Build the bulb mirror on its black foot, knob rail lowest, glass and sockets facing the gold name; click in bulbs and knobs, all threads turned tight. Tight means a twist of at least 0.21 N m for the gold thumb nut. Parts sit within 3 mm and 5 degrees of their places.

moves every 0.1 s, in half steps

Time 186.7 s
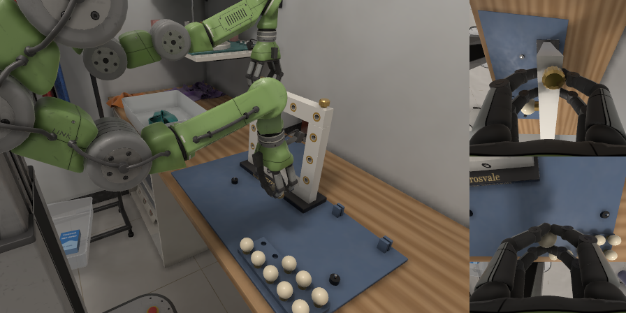C529 R529602403523596515554500416000t522497642i518510645m482504643r482494644e454553352 L526566489502600501582498557026t519523644i518480643m482481643r482523644e457525460

R494430588537498447500i500471483m500477486r500525485
R496430589537498447500t496510494i500473485m500479487r500524486
R495432591538498445500i500474485m500480488r500523487
R495432591538498445500t496509495i500474486r500522488
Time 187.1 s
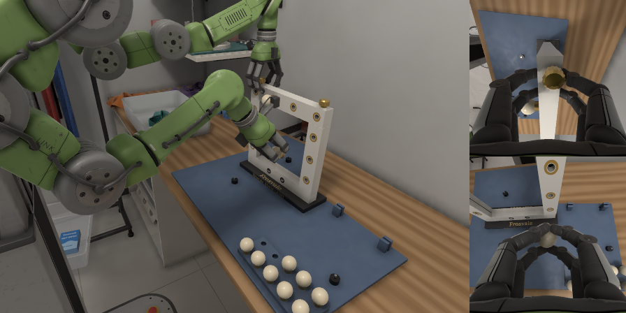C529 R529586422557573538555501417000t522497642i518510645m482504643r482494644e444558343 L526566489502600501582498557026t519523644i518481643m482481643r482523644e457525460

R497432590538498445500i500475486m500481489
R497434590538496445500
R498438589534496448500
R510456572525498464500
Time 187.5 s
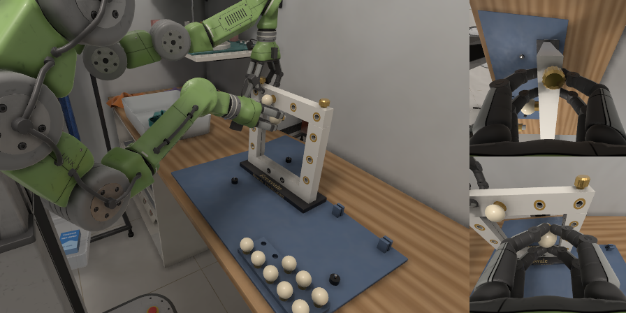C529 R529571441577536553557500418000t522496643i518510645m482504643r482493644e446564340 L526566489502600501582498557026t519523644i518481643m482481643r482523644e457525460

R522480551514498480500t496508495i500476487m500482489r500521488
R519496527505498491500m500482490r500520489
R509500509
Rt497510495i500475487m500481489r500522488
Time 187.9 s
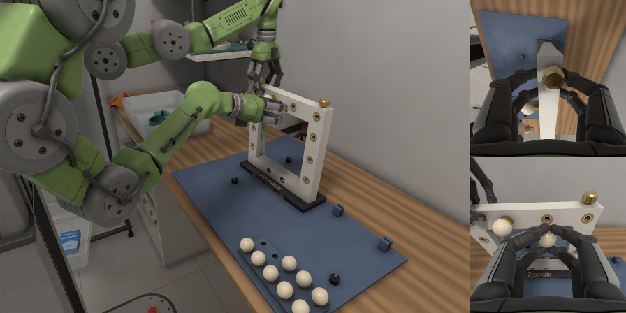C529 R532569445578529555557500418000t522496643i518510645m482504643r482493644e448566345 L526566489502600501582498557026t519523644i518481643m482481643r482523644e457525459

Ri500474486m500480488r500523487
R501502503t496511494i500474485
Rt496510494i500474486
Rt496510495i500475487m500481489r500522488
Ri500476487r500521488
R503502504
R513502510t497509495i500477487m500483490r500520489
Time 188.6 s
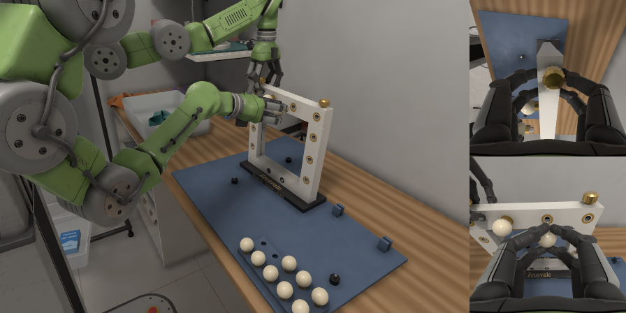C529 R533569446578529555557500418000t522496643i518510645m482504643r482493644e448566345 L526566489502600501582498557026t519523644i518481643m482481643r482523644e457525459

R525502516499500502500t497508496i500478489m500484491r500519490
R528500520t496507496i500479489r500518490
R522502517m500485492r500517491
R513502510i500480489m500486492
